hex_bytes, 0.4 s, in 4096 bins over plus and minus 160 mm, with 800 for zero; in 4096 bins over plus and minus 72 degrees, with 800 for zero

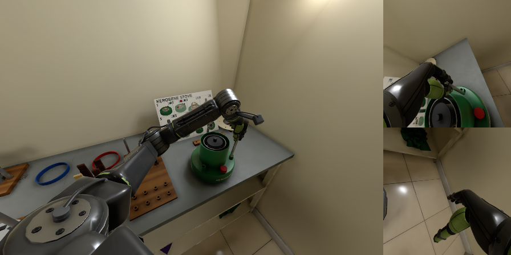R 383 927 -102, 11 97 -20, 49 12 86, 96, tips 15 -12 123, 21 106 124, 4 106 125, -13 107 122, -28 104 102. L 201 363 439, 0 100 0, -75 0 -66, 1, tips 14 -39 125, 25 -57 127, 6 -53 125, -10 -43 56, -22 -42 51. Base. Head 34 35. Camera 1437, 0 57 82, 100 0 0

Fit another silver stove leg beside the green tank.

80080080080080080000080080080080080080080080080080080080080080080079079B82C85182A800FE9800800800800800800800800800800800800800800800800800800800800
